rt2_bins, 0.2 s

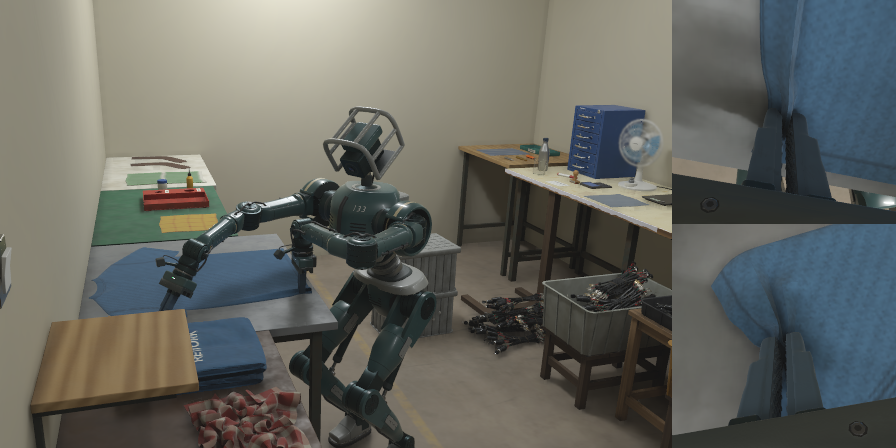R 761 -113 818, 60 6 -80, 8 -100 -2, 6. L 320 2 814, 1 0 -100, -45 -90 -1, 5. Base. Camera 1592 1495 1639, -66 -69 -29, -73 68 2

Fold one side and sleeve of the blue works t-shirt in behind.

0 128 127 128 128 128 128 238 128 127 128 128 128 128 240 128 128 128
